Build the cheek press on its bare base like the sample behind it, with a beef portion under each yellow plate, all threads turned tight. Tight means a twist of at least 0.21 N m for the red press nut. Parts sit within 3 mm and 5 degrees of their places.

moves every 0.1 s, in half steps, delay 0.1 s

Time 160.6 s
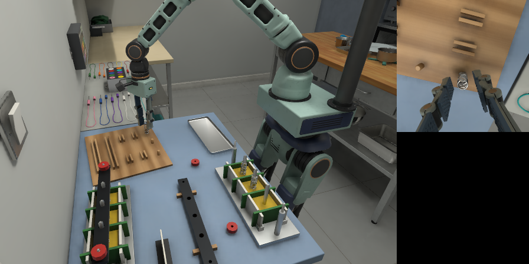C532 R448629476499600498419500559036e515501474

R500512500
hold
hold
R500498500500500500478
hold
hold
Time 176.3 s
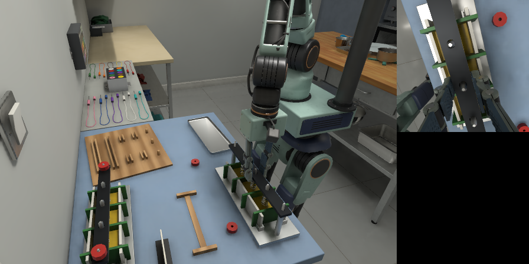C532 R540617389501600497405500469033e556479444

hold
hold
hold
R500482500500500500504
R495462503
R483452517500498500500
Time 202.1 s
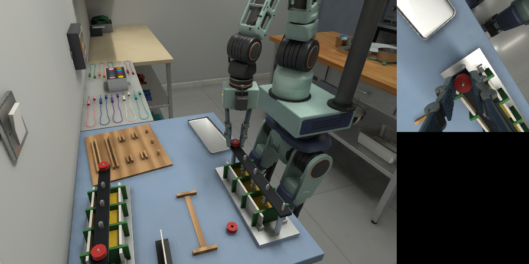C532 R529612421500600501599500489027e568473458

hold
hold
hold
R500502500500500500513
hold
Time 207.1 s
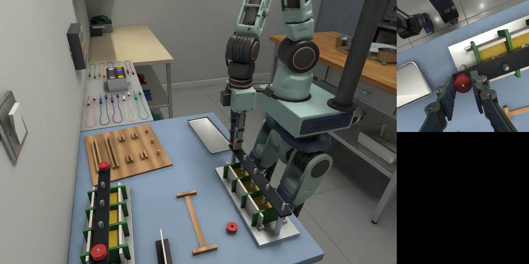C532 R529613421501600500511500401026e559473466

R498500498500608500500
R498500498500608500500
R498500498500606500500
R498500498500608500500
R496500497500606500500
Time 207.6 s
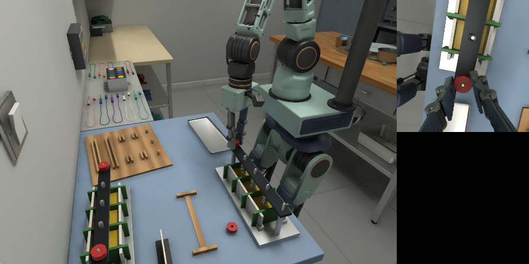C532 R529613421501600498416500446026e563473464

R496500497500606500500
R496500499500608500500
R496500501500610500500
R498500502500610500500
R498500502500608500500
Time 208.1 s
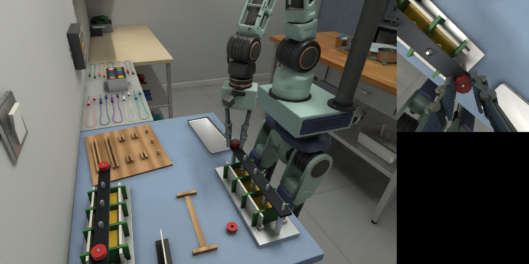C532 R529613421499600498409500542025e565473462

R498500502500608500500
R498500502500608500500
R498500502500606500500
R500500502500608500500
R500500502500608500500
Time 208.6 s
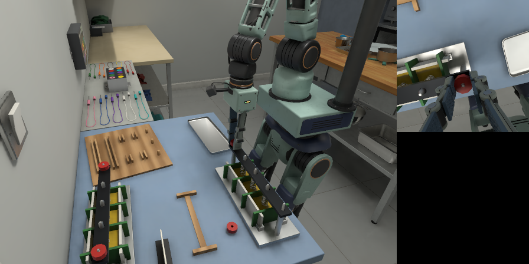C532 R529613421498600499487501599025e566473460

R500500502500608500500
R500500502500608500500
R502500502500608500500
R502500500500606500500
R502500500500608498500
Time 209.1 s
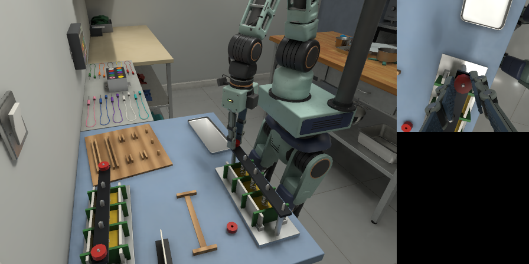C532 R529613421498600500577501563025e567473459

R502500500500608498500
R502502498500608500500
R502502498500608500500
R500502498500582498500
R500500498500540498500
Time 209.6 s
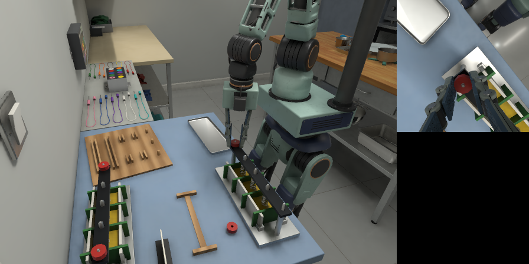C532 R529613422500600501597501478025e568473457

R500500498500512500500
hold
hold
hold
R500500498500498500514
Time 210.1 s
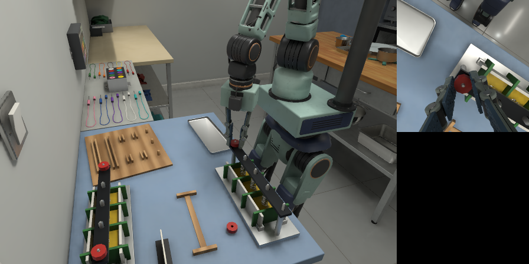C532 R529613422500600501592500460025e568473457

hold
R500502500
hold
R500500502500476500500
R500500502500432500500
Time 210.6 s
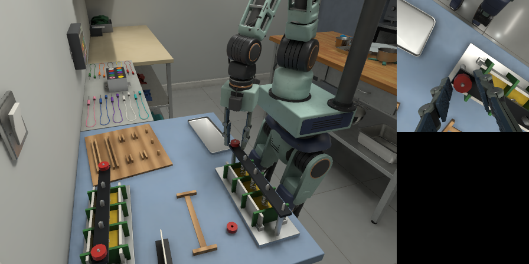C532 R529613421500600501593500462040e568473457

R500500502500402500500
R498500500500396500500
R498500500500394500500
R498500500500392500500
R498500500500392500500
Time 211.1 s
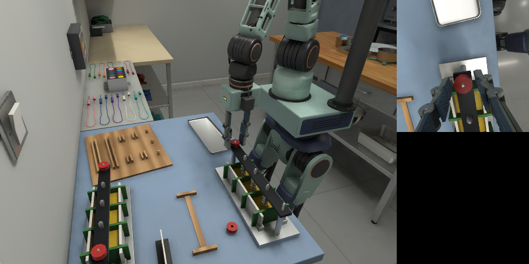C532 R529613421499600501581501558040e567473459

R498500500500392500500
R498500500500392500500
R500500498500392500500
R500500498500392498500
R500500498500392498500
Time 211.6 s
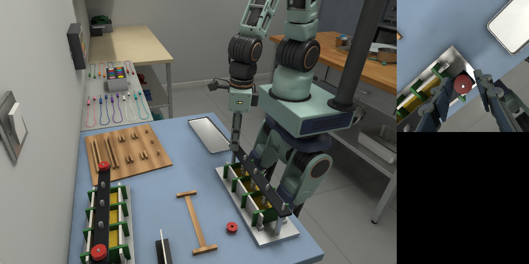C532 R529613421498600500504501600040e566473460

R500500498500392500500
R500500498500392500500
R500500500500392500500
R500500500500394500500
R500500500500394500500
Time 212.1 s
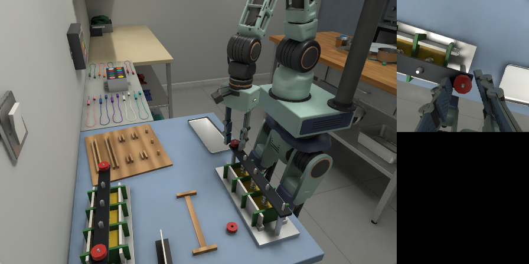C532 R529613421499600499417500556040e565473461

R500500498500394500500
R500500498500392500500
R502500500500394500500
R502500500500392500500
R502500500500392500500
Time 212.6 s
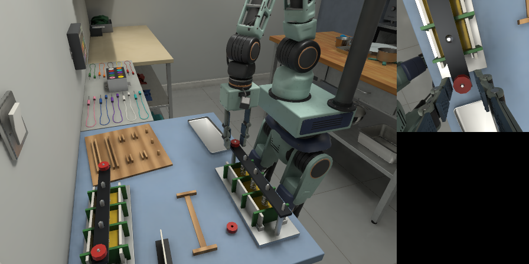C532 R529613421500600499413499451040e563473463

R500500500500392500500
R500500500500394500500
R502500500500394500500
R502500502500392500500
R502500502500392500500
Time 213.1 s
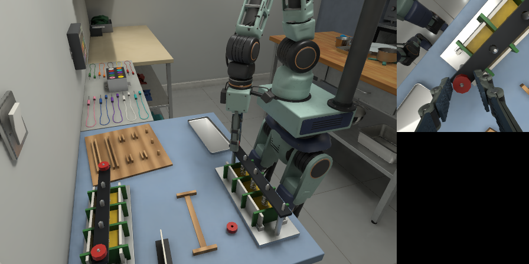C532 R529613421501600500485500401040e560473465

R500500502500392500500
R500500502500416500500
R500500500500462500500
R500500500500490500500
hold
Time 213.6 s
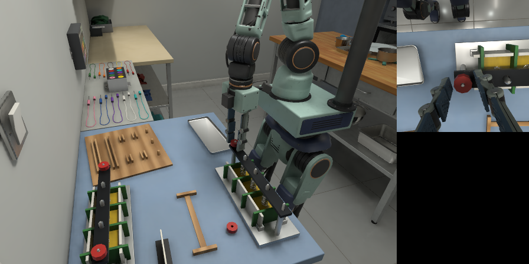C532 R530613421501600501551500414040e558474467

hold
R500500500500502500460
hold
hold
hold
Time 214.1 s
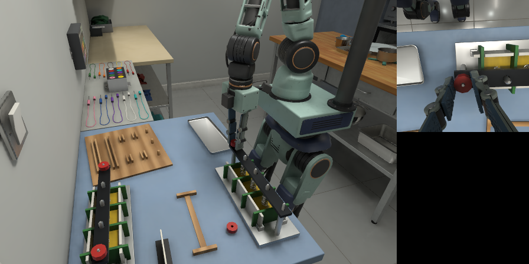C532 R529613421501600501551500414027e558474467

hold
hold
R500500498500524500500
R500500498500566500500
R500500498500594500500
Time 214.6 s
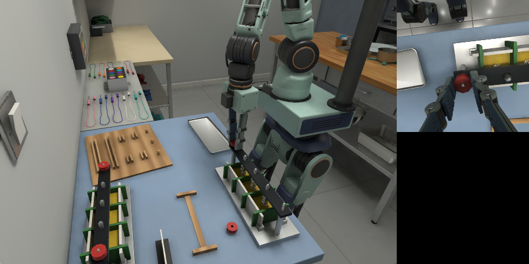C532 R529613421501600500539500408026e558474467

R500500498500604500500
R500500498498606500500
R499500496500606500500
R499500496500606500500
R498500498500606500500
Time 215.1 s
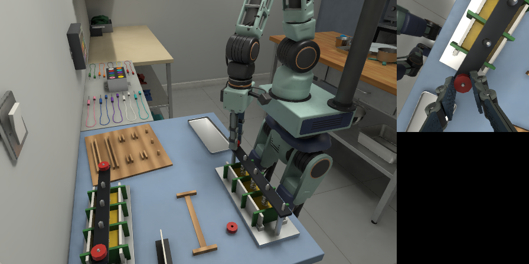C532 R529613421501600499446500416025e561473464

R498500498500604500500
R496500497500604500500
R496500497500606500500
R496500497500606500500
R496500497500606500500
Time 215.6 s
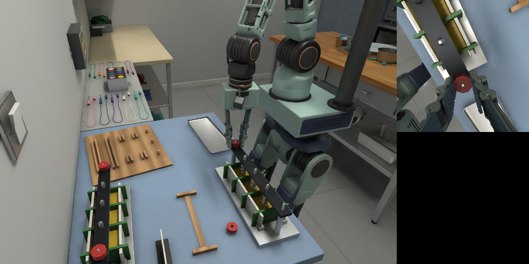C532 R529613421500600498400500499025e563473463

R496500499500604500500
R496500499500606500500
R496500499500606500500
R496500499500592500500
R496500499500570500500
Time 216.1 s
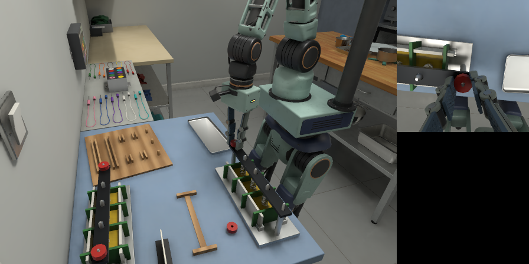C532 R529613421499600499449500586025e566473461

R496500501500558500500
R496500501500552500500
R496500501500550500500
R498500502500550500500
R498500502500544500500
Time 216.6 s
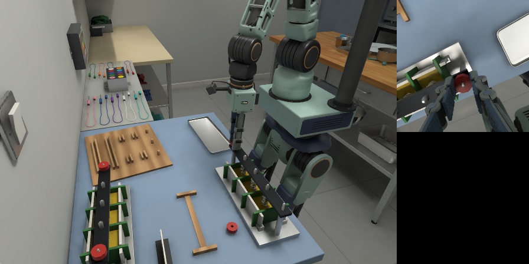C532 R529613421499600499492501600025e566473460

R498500502500532500500
R498500502500522500500
R500500500500492500500
hold
hold
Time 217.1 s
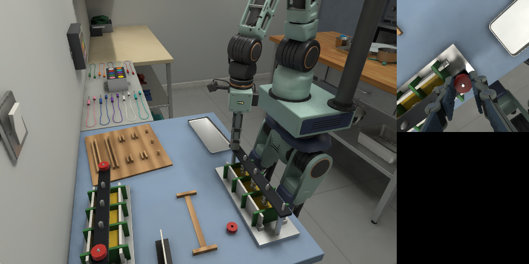C532 R529613421499600500507501600025e566473460

hold
hold
R500500500500510500500
R500500500500518500500
R500500500500516500500
hold
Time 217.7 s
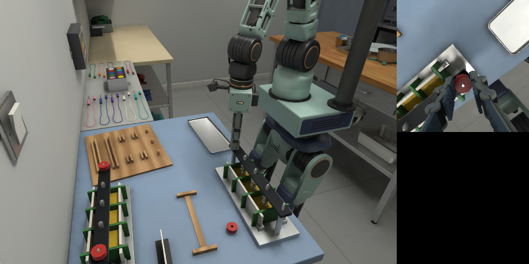C532 R529613421499600500513501599025e566473460

hold
R500500500500504500514
hold
hold
hold
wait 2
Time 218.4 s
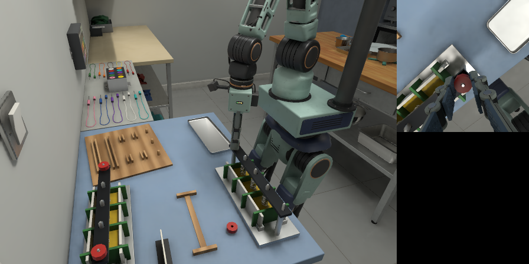C532 R529613421499600500515501599028e566473460

hold
hold
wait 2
R500480500500500500506
R498460498500496500500
R498458479500488500500
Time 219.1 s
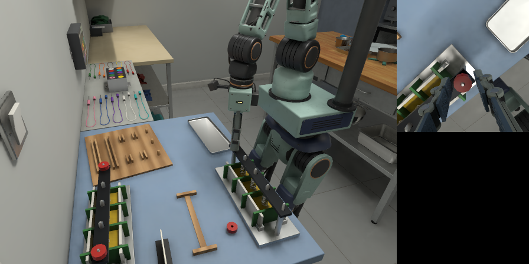C532 R529610421499600499515501599042e570472462

R495470457500478500500
R491490437500470500500
R488508429500464500500
R489520425500462500500
R489524423500462500494
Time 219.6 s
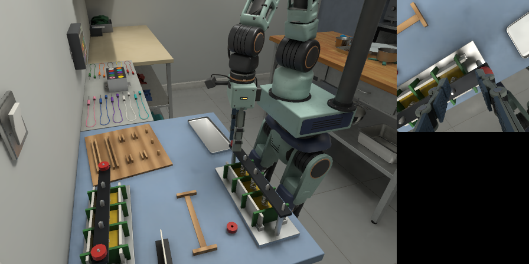C532 R527606407499600499490500599045e564474455

R489528425500462500500
R489532427498462500500
R489534427498462502500
R489534425498460502500
R489536425498462500500
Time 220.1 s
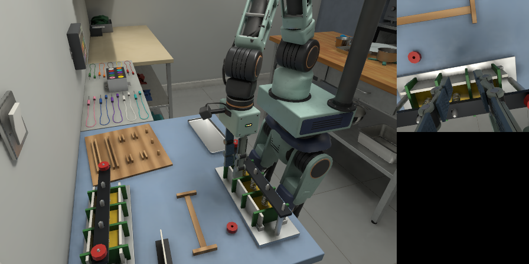C532 R524614388499600500458500591039e554481443

R489538425498462500500
R490538429498464502500
R491534437498468502506
R493528448498474502500
R495522460500480500500
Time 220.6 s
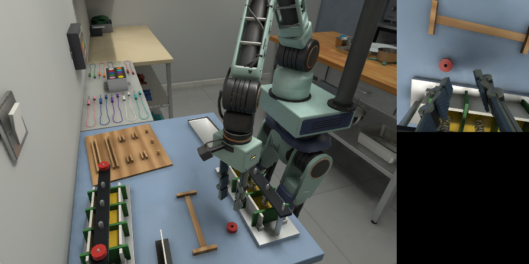C532 R521623369499600499430500571039e544492429

R496514475500488500500
R496508487498494502500
hold
hold
R502508498500492500500
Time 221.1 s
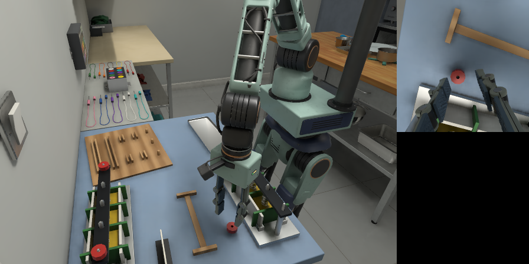C532 R520627363499600498423500563045e541497425

R505518497500484500500
R507522495500478500500
R507520495500472500500
R507522495500470500500
R507526495500474500500
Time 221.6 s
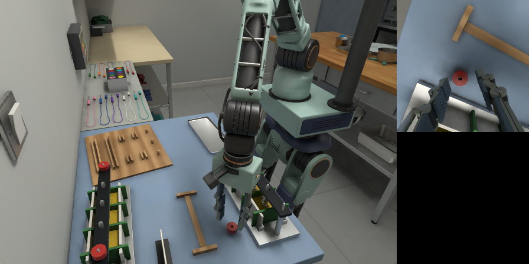C532 R522632362499600498412500547045e539500423

R503526496500486500500
R500524498
R500516500
R500508500
hold
